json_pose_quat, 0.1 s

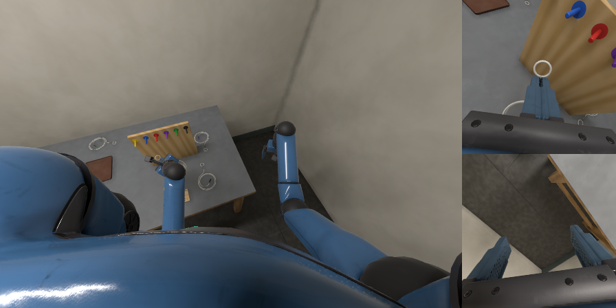R 555 -120 182, 0 0 -100, 0 100 0, 94. L 398 426 220, 44 67 -60, 90 -37 24, 3. Base. Camera 98 14 894, 52 11 -85, 20 -98 0
{"right": {"position": [0.555, -0.120, 0.182], "rotation": [0.000, 0.000, -1.000, 0.000], "gripper": 0.094}, "left": {"position": [0.398, 0.426, 0.220], "rotation": [0.152, -0.714, -0.539, -0.419], "gripper": 0.003}, "base": [0.000, 0.000, 0.000]}

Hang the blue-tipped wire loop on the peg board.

{"left": {"position": [0.418, 0.404, 0.226], "rotation": [0.164, -0.719, -0.480, -0.475], "gripper": 0.000}}
